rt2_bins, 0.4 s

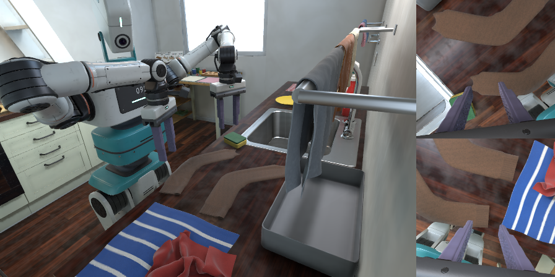R 321 -86 1070, 3 0 -100, 25 -97 1, 54. L 384 205 1072, 0 0 -100, -48 -88 0, 54. Base. Camera 823 -566 1444, -52 73 -44, 83 55 -6

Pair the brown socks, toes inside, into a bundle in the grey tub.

0 118 141 73 126 133 139 153 112 139 71 130 128 106 153 128 128 128
